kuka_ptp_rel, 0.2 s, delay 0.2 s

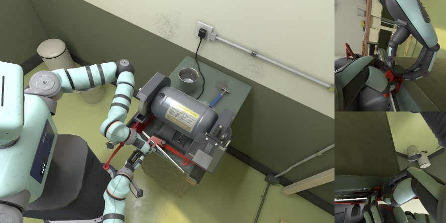R joints 76 53 -84 125 10 -23 -59, 457 47 11, 70 71 9, -45 53 -72, 20, tips 11 23 104, 18 56 105, 3 55 105. L joints 84 47 -71 129 71 -113 84, 481 71 16, 33 39 -86, -76 65 1, 10, tips 14 -29 103, 18 -49 103, 4 -53 105. Torso joints 164. Camera 520 -259 842, 4 52 -85, 100 -3 3

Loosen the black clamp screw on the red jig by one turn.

R: PTP_REL {A1 2.61, A2 -2.24, A3 -2.16, A4 0.99, A5 2.95, A6 -8.94, A7 -1.34}
R: GRIP(20.7)
R: SET_thumb({thumb_x -3.0, thumb_y -14.2, thumb_z 4.0})
R: SET_index({index_x 0.0, index_y 11.0, index_z 3.0})
R: SET_middle({middle_x -0.1, middle_y 5.1, middle_z 2.0})
L: GRIP(0.0)
